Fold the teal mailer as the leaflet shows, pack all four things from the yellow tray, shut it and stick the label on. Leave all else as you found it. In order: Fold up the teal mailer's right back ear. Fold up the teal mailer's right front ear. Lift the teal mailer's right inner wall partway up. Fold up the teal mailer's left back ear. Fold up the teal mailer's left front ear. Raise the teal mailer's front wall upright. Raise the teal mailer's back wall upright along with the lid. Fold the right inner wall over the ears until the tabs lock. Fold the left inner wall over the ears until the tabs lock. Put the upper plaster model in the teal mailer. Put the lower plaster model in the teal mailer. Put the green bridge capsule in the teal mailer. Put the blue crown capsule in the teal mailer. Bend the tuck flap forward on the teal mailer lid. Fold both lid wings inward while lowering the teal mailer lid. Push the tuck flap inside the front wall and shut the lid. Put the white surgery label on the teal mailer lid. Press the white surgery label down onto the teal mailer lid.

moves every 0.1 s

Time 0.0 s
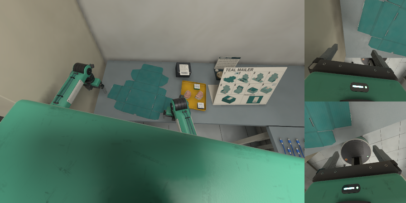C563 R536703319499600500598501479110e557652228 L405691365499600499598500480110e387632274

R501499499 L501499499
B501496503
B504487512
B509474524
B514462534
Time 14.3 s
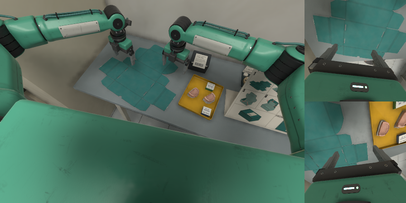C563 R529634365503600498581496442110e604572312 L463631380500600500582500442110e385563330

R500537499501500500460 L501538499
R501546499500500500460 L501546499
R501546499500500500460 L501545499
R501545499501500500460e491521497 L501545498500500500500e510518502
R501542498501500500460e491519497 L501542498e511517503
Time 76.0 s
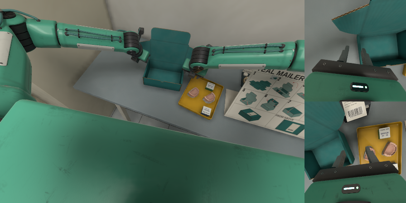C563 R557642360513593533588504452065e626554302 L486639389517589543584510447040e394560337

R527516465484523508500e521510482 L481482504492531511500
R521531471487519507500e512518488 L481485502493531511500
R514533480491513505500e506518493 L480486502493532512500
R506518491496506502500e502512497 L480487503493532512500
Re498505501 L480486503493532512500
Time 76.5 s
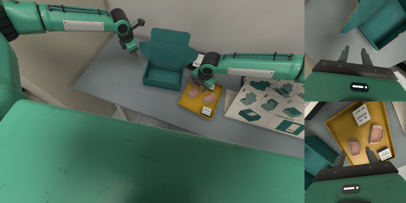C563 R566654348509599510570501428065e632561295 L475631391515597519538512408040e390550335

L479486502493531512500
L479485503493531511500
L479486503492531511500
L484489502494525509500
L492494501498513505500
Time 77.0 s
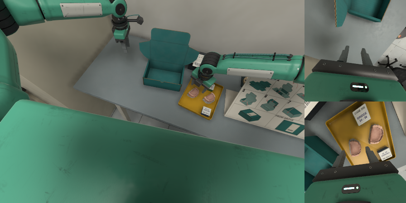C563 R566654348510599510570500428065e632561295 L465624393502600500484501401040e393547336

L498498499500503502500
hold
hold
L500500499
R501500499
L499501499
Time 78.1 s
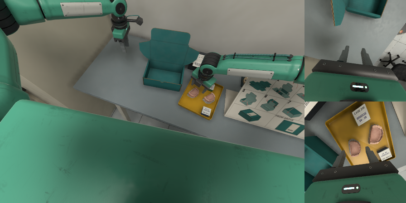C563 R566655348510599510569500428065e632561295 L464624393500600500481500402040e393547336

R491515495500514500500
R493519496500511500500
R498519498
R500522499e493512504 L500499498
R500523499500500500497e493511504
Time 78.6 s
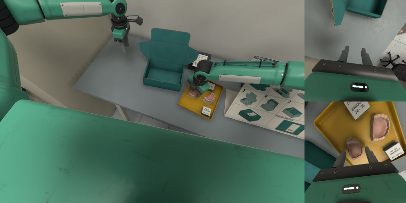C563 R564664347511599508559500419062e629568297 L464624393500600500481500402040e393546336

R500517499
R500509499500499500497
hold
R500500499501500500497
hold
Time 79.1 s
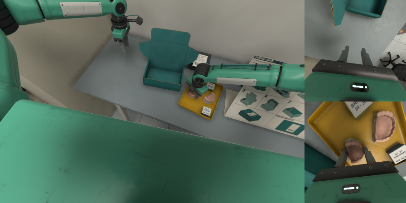C563 R564669347511599509559501420053e627571298 L464624393500600500481500402040e393546336

R500499499500500500497
hold
R501495499500500500497
R501473499
R500448499500500500497e510472497
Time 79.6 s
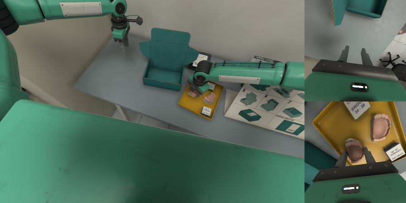C563 R564662347511599509559500420052e629569297 L464624392500600500481500402040e393546336

R496435501500499500500e509465498
R490437504500497500500e502467502
R476451514500491500500e487476513
R461467525500485500500e469486526
R450484532500481500500e458495532
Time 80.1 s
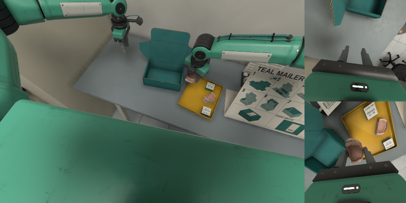C563 R551637355509599510572501430052e625554302 L464624393500600500481500402040e393546336

R446494534500479500500e452502532 Le504498502
R445498533500479500500e450507529
R445498533501479500500e448508526
R447500533501479500500e446509523
R447502533501479500500e444511520
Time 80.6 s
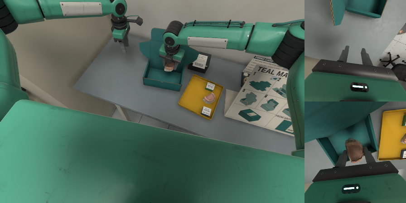C563 R525637371506599512591500459052e599556317 L464624392500600500481500402040e393546336

R451511530501480500500e446516515
R460519525501484500500e453521509
R477515514501490501500e470516505
R494506504
hold
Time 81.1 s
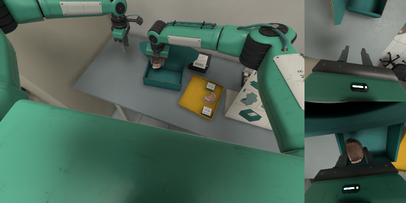C563 R508642382502599514598500482052e580562321 L464624392500600500481500402040e394545336

R502499498
hold
hold
R503524502500502500500
R505548505500503500500
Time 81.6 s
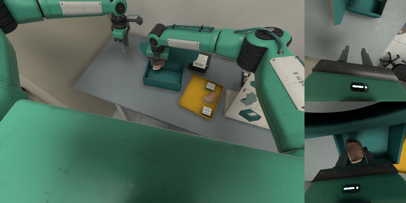C563 R508649383502599514598501480052e580564321 L464624392500600500481500402040e394545336

R504553505e482534497
R503543505e481525498
R502533503e484522497
R502524500
R501512498
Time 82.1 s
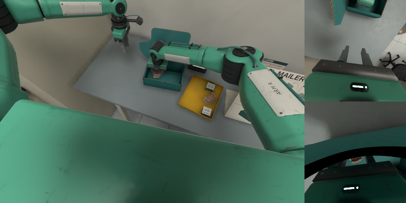C563 R509669385502599514598501479052e573578319 L464624392500600500481500402040e394545336

hold
hold
hold
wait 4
R501497498500500500511
R501495498
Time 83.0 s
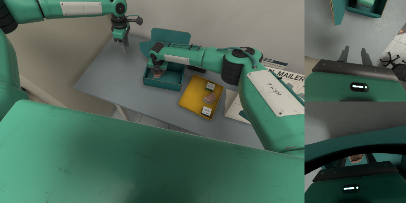C563 R509669385502599514598501479063e573579319 L464624392500600500481500402040e394545336

R501491499
R501485499
R501465498
R504445496500501500500e516468505
R518443488500505500500e530463502
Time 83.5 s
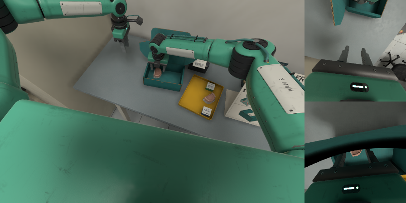C563 R510655384502599514598501479063e578570320 L464624392500600500481500402040e394545336

R534455479500509500500e543469496
R548474471500513500500e551480490
R556489465499515500500e556488483
R558498463499516500500e555493479
R558500463499516500500e554494475
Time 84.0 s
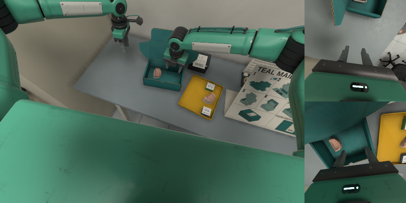C563 R534642370506599513590501457063e605558314 L464624392500600500481500402040e393545336

R558501462499516500500e553497471
R558500463500516500500e549496469
R559501463500516500500e549496464
R558501463499516500500e544497463
R558502463499516500500e544498458
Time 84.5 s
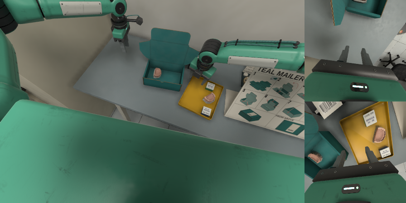C563 R564643351509599511574501433063e632555296 L464624392500600500481500402040e393545336

R555506464499515500500e539500458
R545522470500512500500
R533535479500509499500
R517527489
R505510496
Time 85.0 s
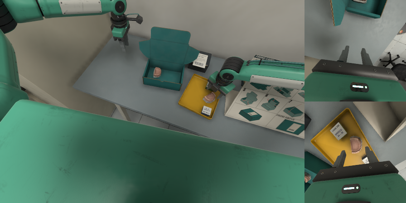C563 R585652338511599509560501420063e645559280 L464623393500600500481500402040e393545336

R500500499500500500500
hold
R500502499500501500500
R500515499500503500500
R501529498500504500500
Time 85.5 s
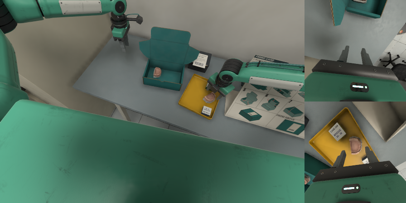C563 R585655338511599508558500419063e645561281 L464623393500600500481500402040e393545336

R501532498500503500500
R500527499500501500497
R499516499e494508506
R500508499500500500497e496502505
R500502499
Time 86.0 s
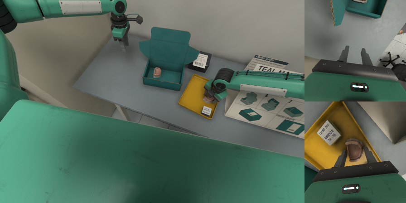C563 R586668338511599508556500417057e643567283 L464623393500600500481500402040e393545336

R500500499501500500497
hold
R500499499500500500497
hold
R499495499500500500497
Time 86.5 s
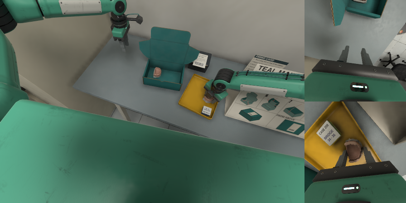C563 R586668338511599508556500417051e643567283 L464623393500600500481500402040e393545336

R499473499
R500449500500500500497
R497435502500499500497e507467495
R490438505500496500497e501469502 Le503501502
R475452517500490500497e489478517
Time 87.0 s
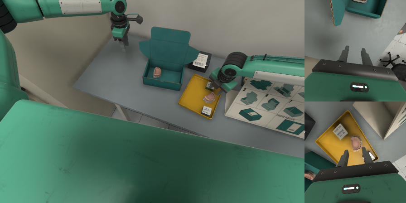C563 R584643339511599509558501419043e646555280 L464623393500600500481500402040e393545336

R460469529500484500497e475489533
R451485536500481500497e463496543
R448495537500479500497e458500544
R446499537500478500497e455504542
R446498537500479500497e453505539
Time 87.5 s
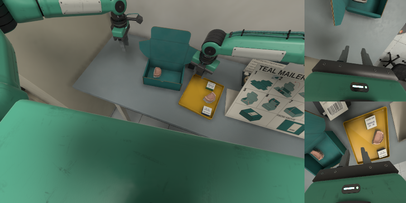C563 R559635357508599511582500443036e628551300 L464623392500600500481500402040e393545336

R446499537501479500497e451506536
R448501537501479500497
R453511534501481500497
R461520528501484500497
R477516515501490500497
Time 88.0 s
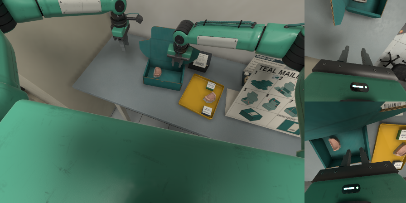C563 R533639375504599513597500476028e603557315 L464622392500600500481500402040e393545336

R493506504501496500497
R502500499501500501497
R503499499500500501497
R501499499500500500497
R500499499500500500497
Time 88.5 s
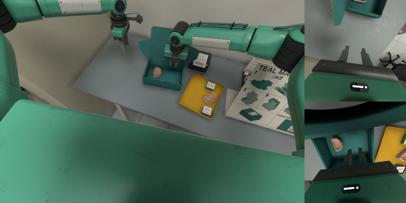C563 R530640377502599513598500480021e601559316 L464622392500600500481500402040e393545336

R501499499501500500497
R502499499501500500497
R501499498500500500497
R501499498500500500497
R500499499500500500497
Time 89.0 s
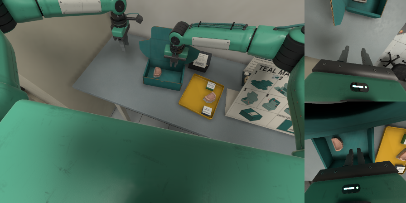C563 R530640377503599514598500480013e601558316 L464622392500600500481500402040e393545336

R500499499500500500497
R500499499500500500497
R501499499500500500497
hold
R507495494500503500540e505495498
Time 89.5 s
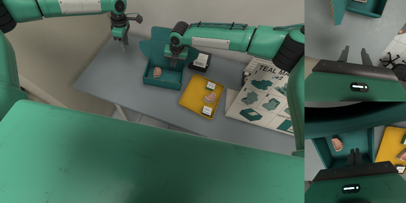C563 R530640377503599514598500480004e601558316 L464622392500600500481500402040e393545336

R523484483500509500540e522486491
R538478473500515500540e539483482
R548486465500519501524e547489475
R553496461500520500500e548494471
R554499460500521500500e547496468
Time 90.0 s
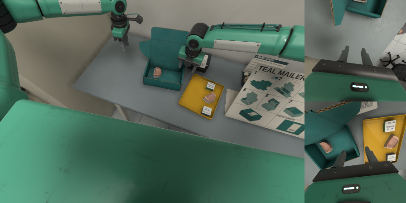C563 R547635365505599513591501458062e620552305 L464623392500600500481500402040e393545336

R553500460500522500500e544499465 L500500499
R554500460499522500500e542497462 Le504500502
R553503461499521500500e537499462
R550511462499520500500e535505461
R543524468500517500500e526510467
